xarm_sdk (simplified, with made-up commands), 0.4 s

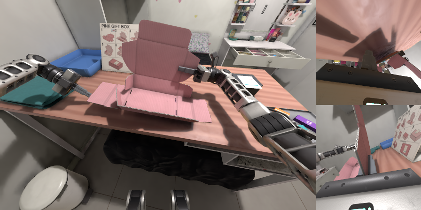R 594 -109 149, 10 98 16, 98 -7 -20, 2. L 519 339 49, -7 -70 -71, 59 -60 54, 0. Base. Head 0 46. Camera 121 0 386, 70 0 -72, 0 -100 0
right.set_servo_cartesian([593.6, -108.9, 148.8, -50.6, -75.3, -44.5])
right.set_gripper_position(18)
left.set_servo_cartesian([518.8, 339.4, 49.0, 142.8, 27.4, 25.4])
left.set_gripper_position(0)
base.move(0.0, 0.0, 0.0)
head.move(-0.1, 45.8)

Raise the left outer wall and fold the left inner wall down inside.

right.set_servo_cartesian([593.5, -107.8, 148.7, -47.5, -75.3, -47.5])
right.set_gripper_position(0)
left.set_servo_cartesian([513.5, 294.5, 49.6, 148.8, 33.5, 37.0])
base.move(0.1, 0.0, 0.0)
